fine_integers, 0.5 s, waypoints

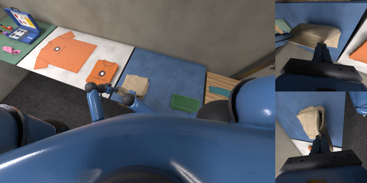R 356 9 1017, 44 -11 -89, -80 41 -44, 7. L 425 142 1014, 22 -58 -79, 64 69 -33, 6. Base. Head -6 67. Camera 87 -6 1737, 38 -4 -92, -11 -99 0
35623,851,101745,-14723,23505,-4763,719,42461,14161,101396,8325,24980,-7026,616,0,0,0,-1057,11737

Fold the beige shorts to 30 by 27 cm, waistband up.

40245,-1255,101179,-14739,24084,-4142,518,47243,11971,101071,8658,25760,-7067,738,-2,9,-2,-1057,11736
